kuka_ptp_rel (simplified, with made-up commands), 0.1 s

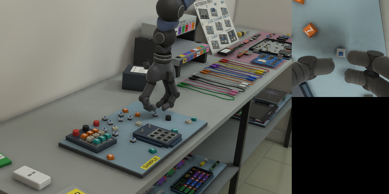R joints 109 18 -128 111 -54 6 -70, 681 -36 47, 1 0 -100, -35 -94 -1, 15, tips 0 -20 158, 15 18 160, -15 18 160. Torso joints 684. Base. Camera 38 1236 654, 44 -82 -37, -86 -50 7

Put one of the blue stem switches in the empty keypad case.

PTP_REL {A1 -0.19, A2 -0.03, A3 -0.06, A4 -0.11, A5 0.06, A6 -0.14, A7 -0.07}
GRIP(16.0)
